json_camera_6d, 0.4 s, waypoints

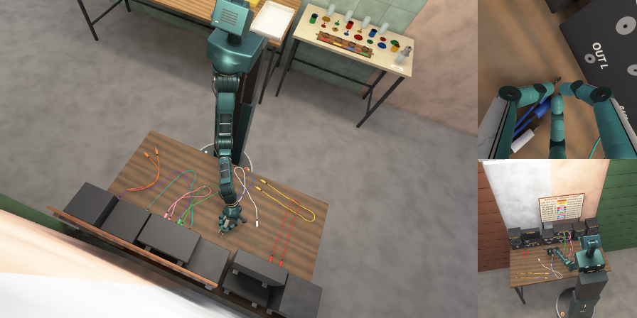R -77 374 1315, -36 89 27, -89 -24 -39, 10, tips 0 -14 151, 11 6 150, -11 6 150. Base. Camera 1374, 11 -47 -88
{"arm": {"position": [-0.077, 0.374, 1.315], "rotation": [0.286, 0.379, -0.880, -0.889, -0.238, -0.391], "gripper": 0.010, "thumb": [0.000, -0.014, 0.151], "index": [0.011, 0.006, 0.150], "middle": [-0.011, 0.006, 0.150]}, "base": [0.000, 0.000, 0.000]}

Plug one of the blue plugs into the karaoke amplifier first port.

{"arm": {"position": [-0.081, 0.383, 1.324], "rotation": [0.288, 0.382, -0.878, -0.890, -0.233, -0.393], "gripper": 0.006, "thumb": [0.000, -0.013, 0.151], "index": [0.010, 0.006, 0.151], "middle": [-0.011, 0.006, 0.151]}, "base": [0.000, 0.000, 0.000]}
